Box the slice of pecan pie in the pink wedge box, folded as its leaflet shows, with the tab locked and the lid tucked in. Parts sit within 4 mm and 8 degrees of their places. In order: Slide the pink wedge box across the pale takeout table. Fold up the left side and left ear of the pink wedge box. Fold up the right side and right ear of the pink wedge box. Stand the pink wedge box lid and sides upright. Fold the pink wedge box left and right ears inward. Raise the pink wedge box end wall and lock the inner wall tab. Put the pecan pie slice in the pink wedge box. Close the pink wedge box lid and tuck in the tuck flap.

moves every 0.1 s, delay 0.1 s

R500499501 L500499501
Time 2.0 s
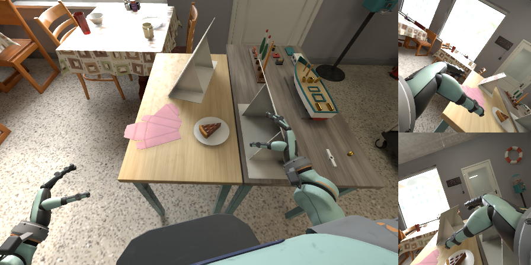C553 R545598326424522561550460577081t513490603i518589604m503590605e585610213 L421611293572517567567504426081t513510603i518411604m503411605e422607176 E487552

E508500
E530500
E561500
E594500
E621500
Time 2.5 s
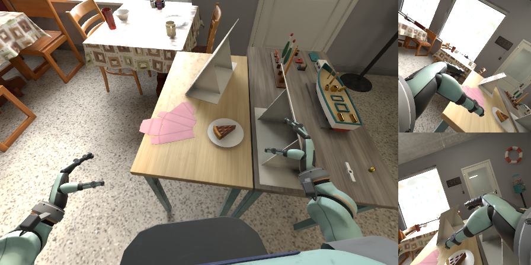C553 R559598318435522572562460568081t513490603i518589604m503590605e581610199 L432611305582517555555504416081t513510603i518411604m503411605e414607189 E496552

E638500
E645500
E639500
E622500
E595500
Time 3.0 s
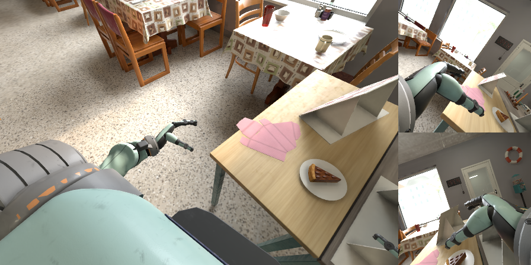C553 R602598255501522598591460508081t513490603i518589604m503590605e537610153 L500611332597517484483504401081t513510603i518411604m503411605e408607258 E539552

E561500
hold
hold
hold
hold
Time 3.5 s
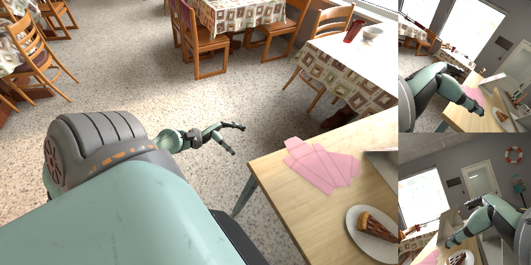C553 R604598226528522594590460483081t513490603i518589604m503590605e514610146 L527611328589517458457504410081t513510603i518411604m503411605e419607282 E555552

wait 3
E489498
E465496
E433492
E401489
E377486
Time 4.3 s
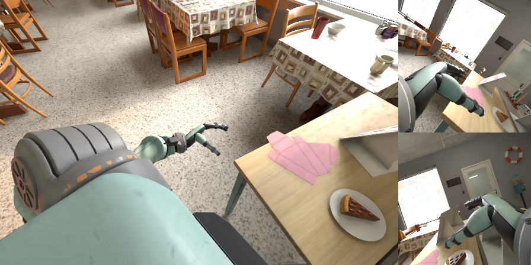C551 R603598250505522598591460505081t513490603i518589604m503590605e534611151 L503612331597517481480504402081t513510603i518411604m503411605e409608261 E541550

E363484
E363484
E375486
E400489
E434492
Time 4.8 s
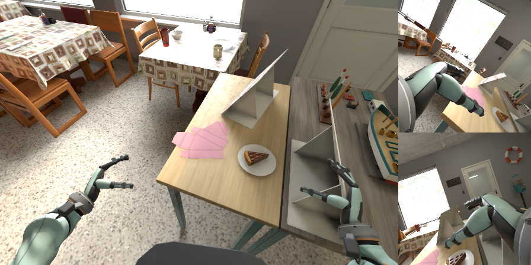C547 R566600311440522577567460563081t513490603i518589604m503590605e578612191 L438613308586517548548504412081t513510603i518411604m503411605e411609194 E501546

hold
hold
hold
hold
hold
hold
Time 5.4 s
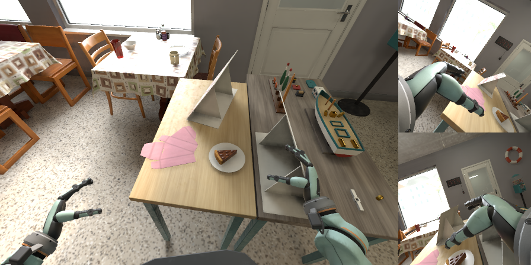C546 R556600318432522570559460570081t513490603i518589604m503590605e582613201 L429613300580517558558504419081t513510603i518411604m503411605e416609184 E494545

hold
B500502499
B499507495
B497515490
B496523484
B496530479
